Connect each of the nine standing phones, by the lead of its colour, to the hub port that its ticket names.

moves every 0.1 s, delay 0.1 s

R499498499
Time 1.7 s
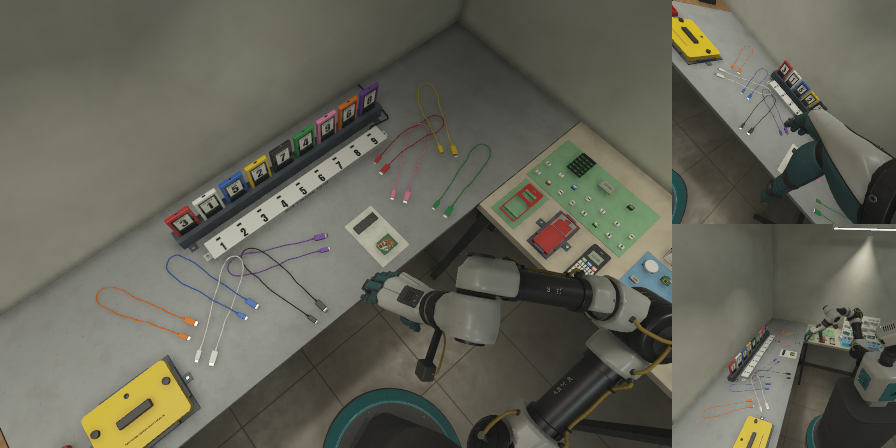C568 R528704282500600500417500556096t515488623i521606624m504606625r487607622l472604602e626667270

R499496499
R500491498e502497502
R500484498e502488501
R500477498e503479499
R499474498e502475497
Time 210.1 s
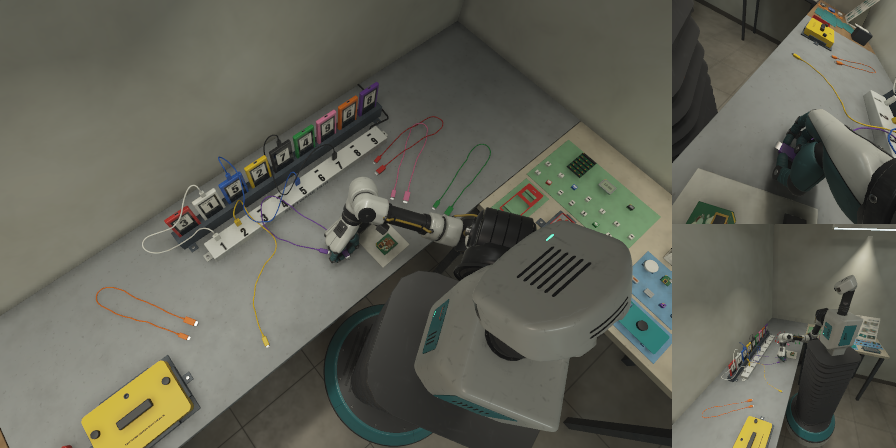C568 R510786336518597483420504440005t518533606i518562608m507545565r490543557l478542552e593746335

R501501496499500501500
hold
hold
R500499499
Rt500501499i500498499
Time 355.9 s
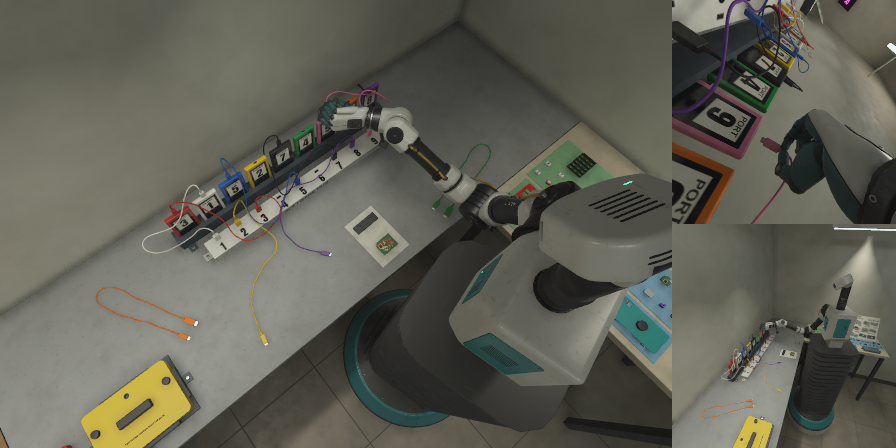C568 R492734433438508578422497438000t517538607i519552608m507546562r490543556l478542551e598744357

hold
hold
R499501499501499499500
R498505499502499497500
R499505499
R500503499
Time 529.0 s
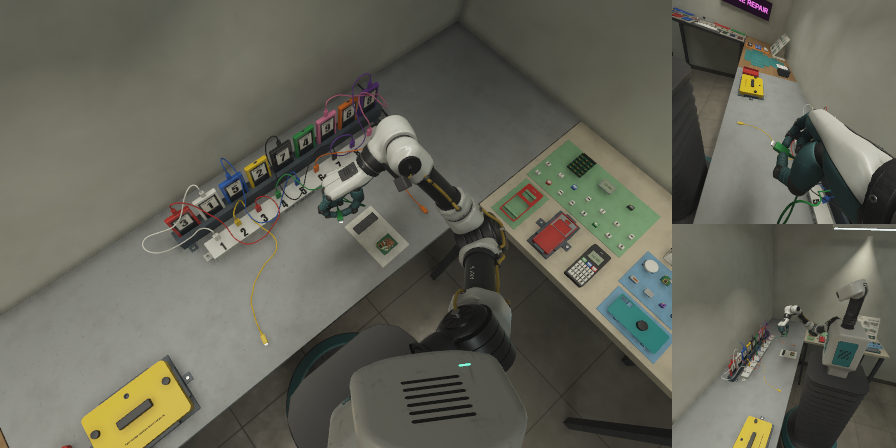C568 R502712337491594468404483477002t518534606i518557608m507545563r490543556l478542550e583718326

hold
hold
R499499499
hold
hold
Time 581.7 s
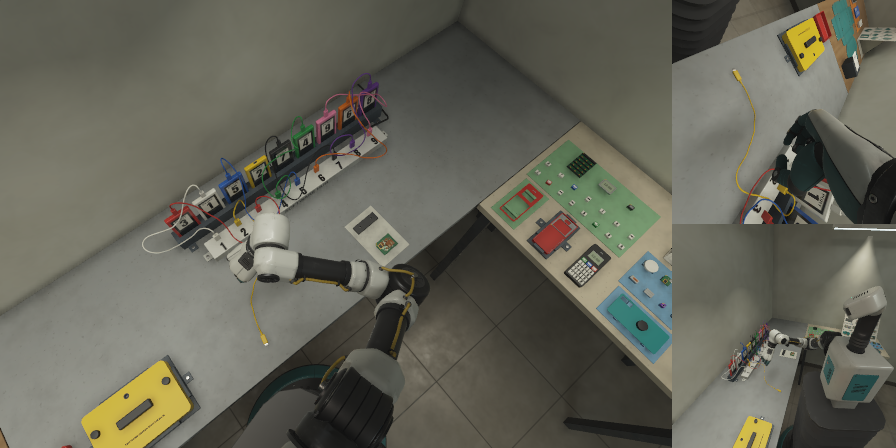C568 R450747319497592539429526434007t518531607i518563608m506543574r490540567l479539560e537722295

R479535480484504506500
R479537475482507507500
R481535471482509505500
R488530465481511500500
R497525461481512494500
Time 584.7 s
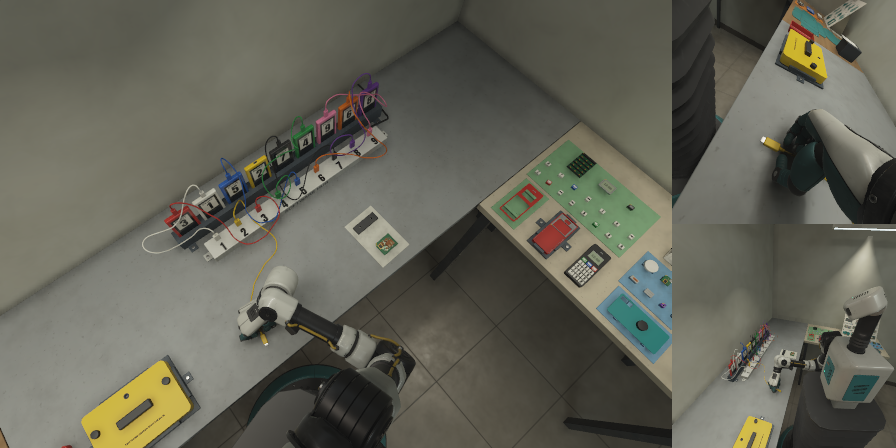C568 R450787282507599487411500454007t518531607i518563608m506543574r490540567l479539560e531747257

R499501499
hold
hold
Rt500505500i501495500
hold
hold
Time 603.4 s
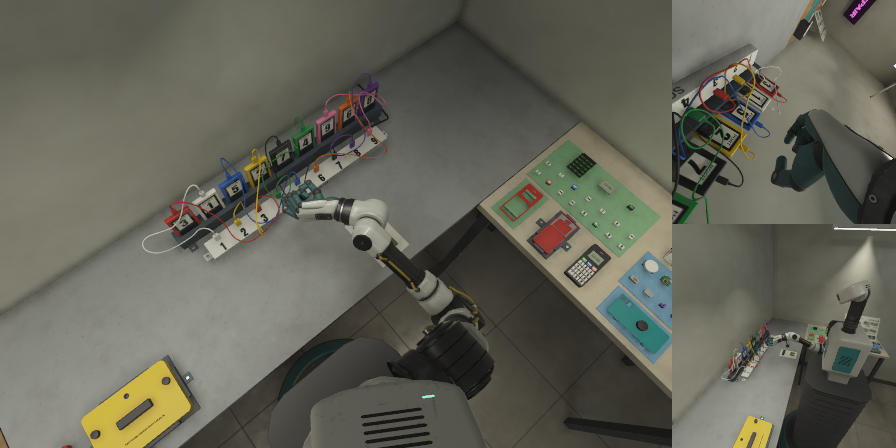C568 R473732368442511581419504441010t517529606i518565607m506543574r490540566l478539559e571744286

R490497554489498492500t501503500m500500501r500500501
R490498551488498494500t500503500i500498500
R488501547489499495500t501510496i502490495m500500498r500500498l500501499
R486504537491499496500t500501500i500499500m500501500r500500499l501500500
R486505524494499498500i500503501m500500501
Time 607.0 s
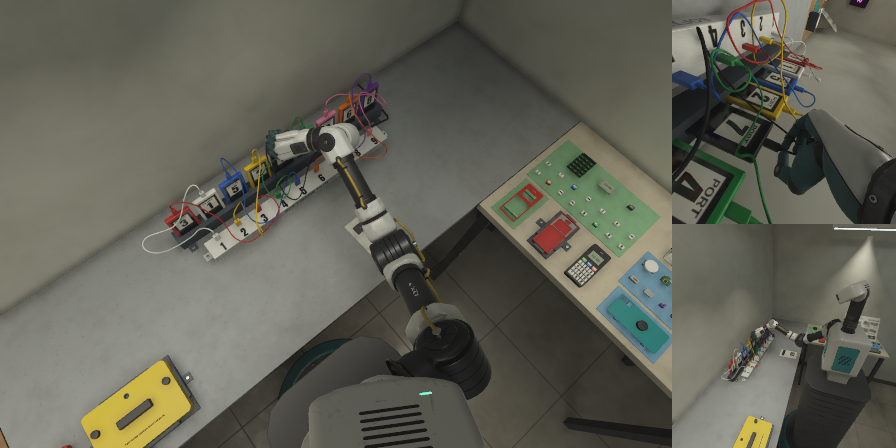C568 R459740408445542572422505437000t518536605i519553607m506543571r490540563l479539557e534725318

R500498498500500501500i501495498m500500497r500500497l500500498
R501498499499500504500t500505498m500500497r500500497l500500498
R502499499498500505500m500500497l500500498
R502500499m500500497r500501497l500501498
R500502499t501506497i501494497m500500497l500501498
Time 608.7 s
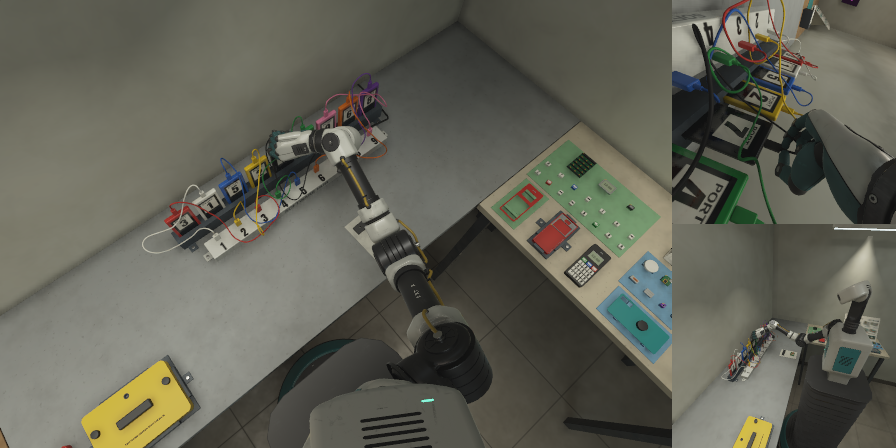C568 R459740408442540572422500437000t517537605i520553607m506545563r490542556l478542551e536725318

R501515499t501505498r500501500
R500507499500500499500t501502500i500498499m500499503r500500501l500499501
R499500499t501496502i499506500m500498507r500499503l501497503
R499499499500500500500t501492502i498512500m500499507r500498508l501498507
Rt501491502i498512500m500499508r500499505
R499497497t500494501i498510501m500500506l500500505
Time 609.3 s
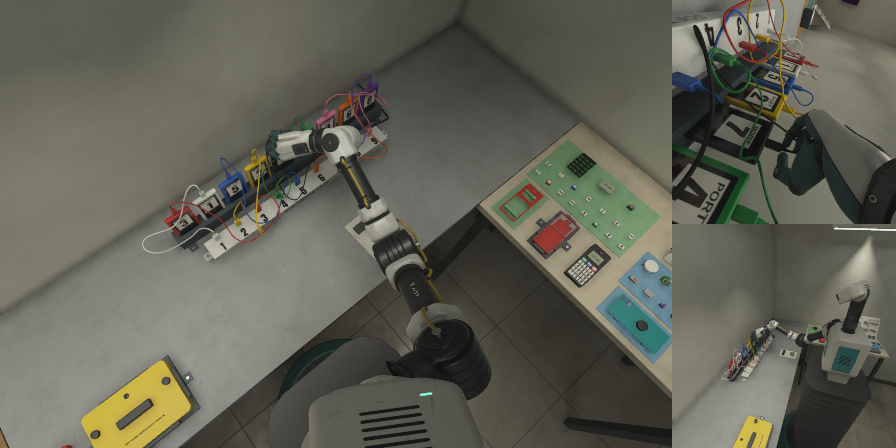C568 R459741408443541571422500438005t518532607i519561607m506544569r490541561l479539556e536725318

R500495496t500498500i499503501r500500502l500500502
R501495495t500500499
R503495494i500498500r500500502l501500501
R508493489r500500502
R513491483
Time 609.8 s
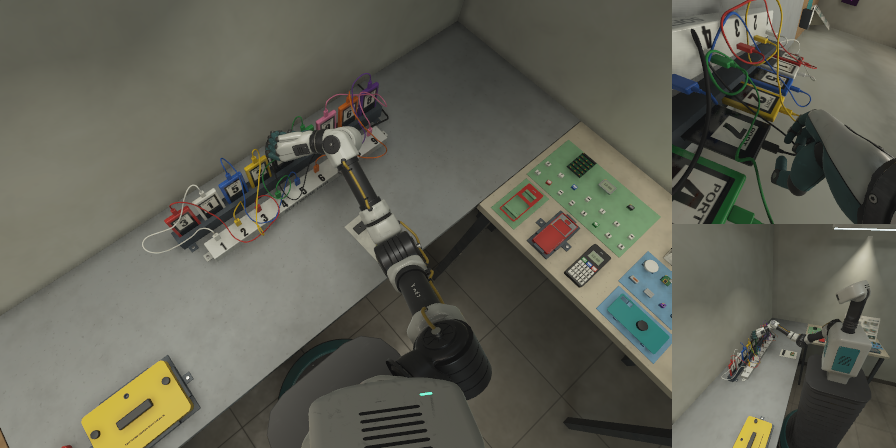C568 R460739407443540572422500437011t518529606i517566608m506543574r490541565l479539559e537726317

R516488480
R514488480
R508492487
R502496494
hold
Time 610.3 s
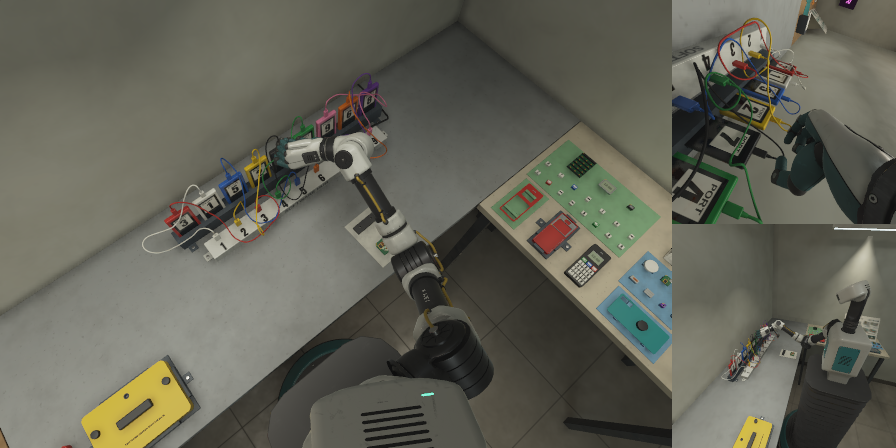C568 R466735399443540572422500438011t518529606i517565608m506543574r490541566l479539560e547731313

hold
hold
R510496488t499494500i499506500
R519494476t498488501i499513500
R523494470t498488501
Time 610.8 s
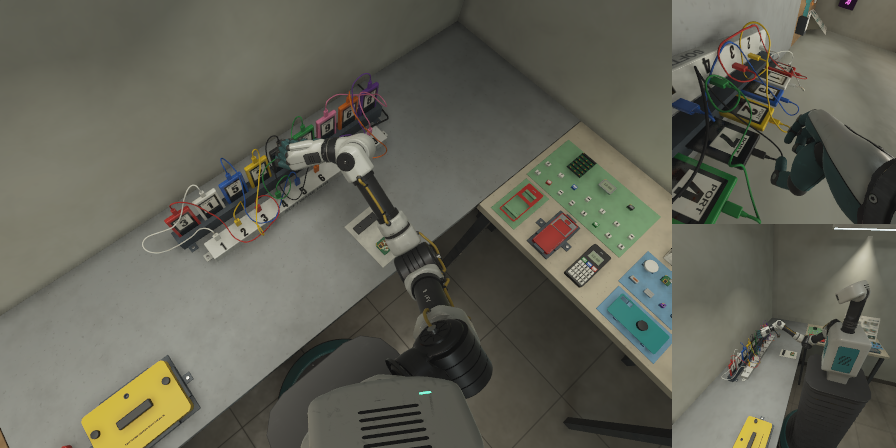C568 R468735396443540571422500437015t517526606i517568608m506543574r490541566l479539560e550732312

R523493470i499507499
R523495470t500497500
R523497469
R523497468
R524497468
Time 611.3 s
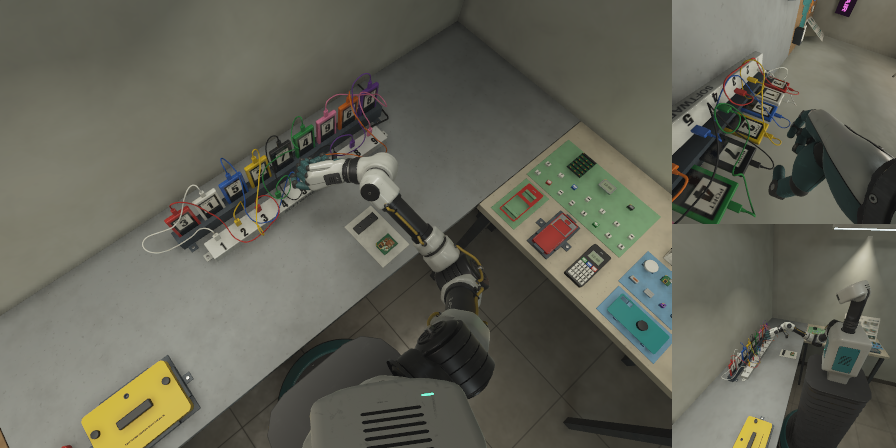C568 R481733381443540572422500438029t516516607i516578607m506543574r490541566l479539560e574732305

R524497468501501500500
R522497470501502499500
R512498480
hold
R498499500
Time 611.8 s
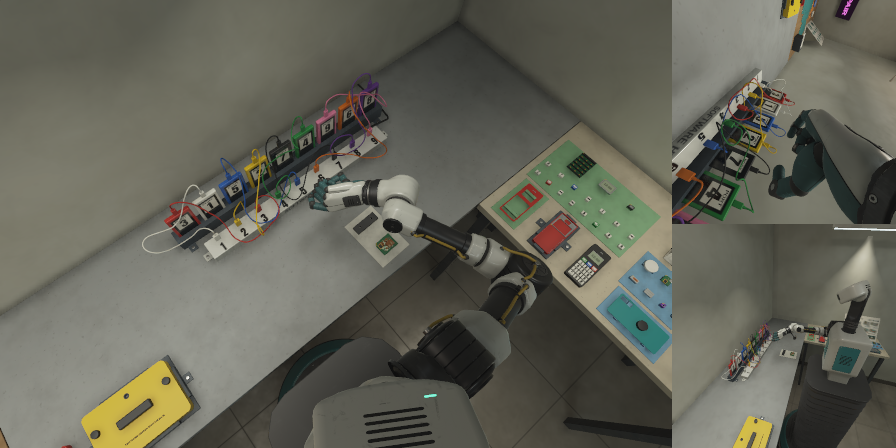C568 R491732367444540573421501439029t516516607i516578607m506543574r490541566l479539560e600715301

hold
hold
hold
hold
hold
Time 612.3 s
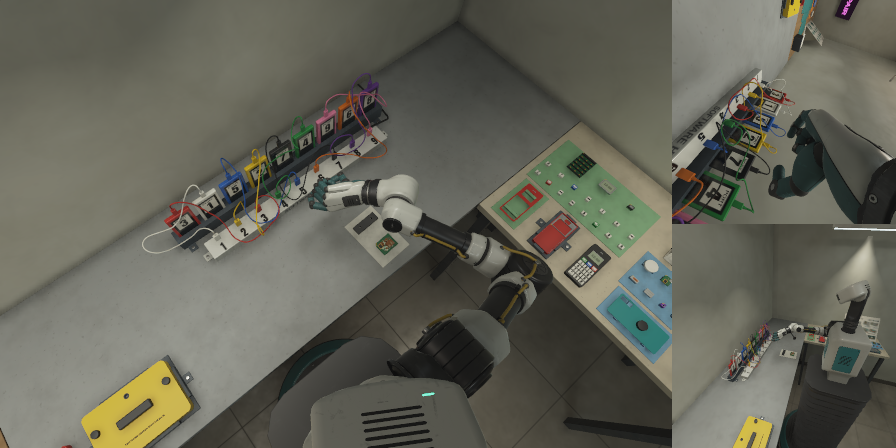C568 R491732368444540573421501439029t516516607i516578607m506543574r490541566l479539560e600714301

hold
hold
hold
hold
hold
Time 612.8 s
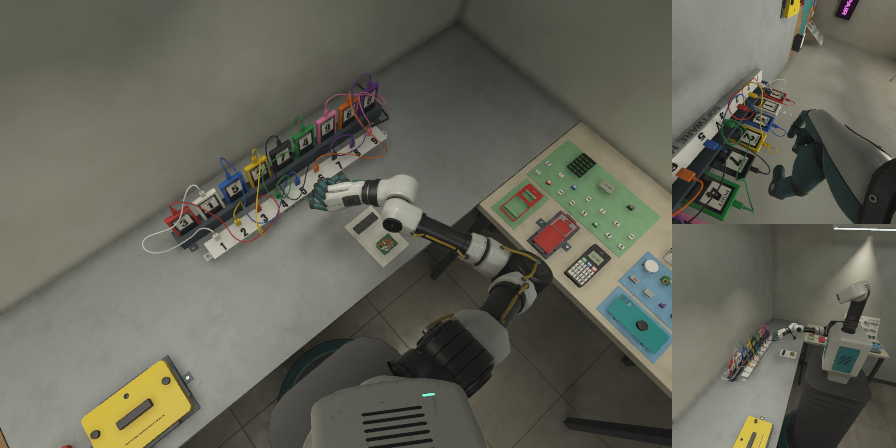C568 R491732368444540573421501439029t516516607i516578607m506543574r490541566l479539560e600714301

hold
hold
hold
hold
hold
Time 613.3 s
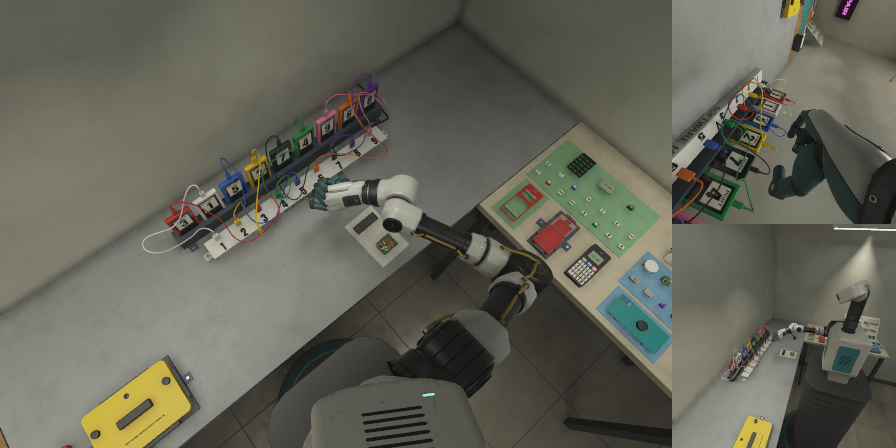C568 R491732368444540573421501439029t516516607i516578607m506543574r490541566l479539560e600714301

done
